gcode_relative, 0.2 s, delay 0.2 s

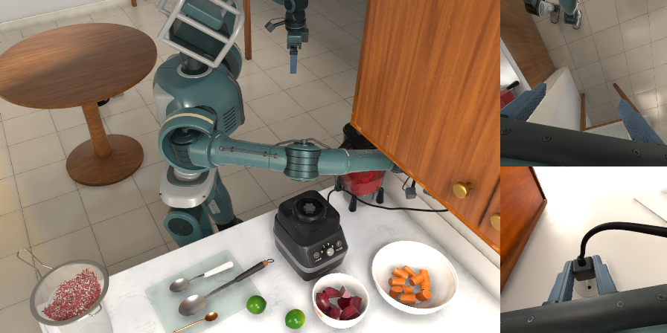R 772 -318 310, 82 -57 0, -1 -1 -100, 29. L 310 279 325, 0 0 -100, 0 100 0, 110. Base. Camera 317 -1202 1165, -9 74 -67, 100 9 -3

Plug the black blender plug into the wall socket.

T1 G91 G1 X6.2 Y4.3 Z-0.3 A0.0 B0.0 C0.0 S14.9
